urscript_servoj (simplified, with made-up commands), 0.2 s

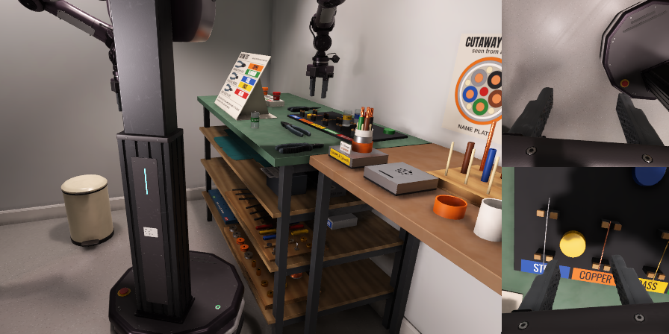R joints 86 68 -105 76 -72 3 140, 476 -481 965, 0 0 -100, -65 -76 0, 53. L joints 63 81 -108 134 -57 -32 103, 231 277 905, 0 0 -100, -50 -87 0, 66. Torso joints 851. Base. Camera -1043 -481 1187, 92 17 -35, 19 -98 2
right: servoj([1.5046, 1.1822, -1.8309, 1.3308, -1.2489, 0.0506, 2.4446])
right: rq_move(131)
left: servoj([1.1016, 1.4197, -1.8770, 2.3352, -1.0006, -0.5625, 1.8052])
left: rq_move(102)
set_torso([0.851])
set_base([0.000, 0.000, 0.0000])

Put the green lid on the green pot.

right: servoj([1.4890, 1.2917, -1.8240, 1.3371, -1.2395, 0.0547, 2.3940])
right: rq_move(125)
left: servoj([1.1023, 1.4184, -1.8765, 2.3342, -1.0015, -0.5619, 1.8060])
set_base([0.000, 0.000, -0.0001])
